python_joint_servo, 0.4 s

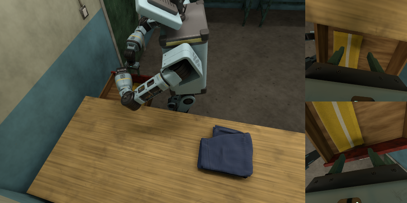R joints 72 33 -96 104 65 -77 -3, 375 -131 844, 0 0 -100, 97 -22 0, 70. L joints 64 20 -84 92 55 -92 149, 404 86 844, 3 13 -99, 98 -22 0, 70. Torso joints 519. Base. Camera 22 924 1893, 13 -58 -80, -99 -9 -10
right.servo_j([1.259, 0.580, -1.667, 1.807, 1.134, -1.343, -0.049])
right.gripper.move(0.070)
left.servo_j([1.124, 0.354, -1.465, 1.609, 0.963, -1.607, 2.600])
left.gripper.move(0.070)
torso.move(0.519)
base.move(0.000, 0.000, 0.000)

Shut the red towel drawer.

right.servo_j([1.247, 0.613, -1.660, 1.837, 1.121, -1.318, -0.040])
left.servo_j([1.126, 0.364, -1.462, 1.629, 0.964, -1.615, 2.606])
